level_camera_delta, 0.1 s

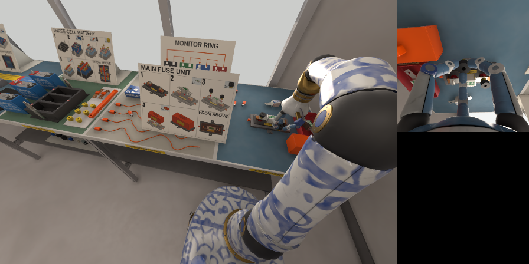R 360 452 384, 1 100 -1, -68 2 73, 21, tips 0 -17 146, 16 9 146, -17 10 146. Base. Camera 541, 0 79 61, 100 0 0

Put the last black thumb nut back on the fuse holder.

R516497523499451501485t500510495i488493493m513492493 B500500500
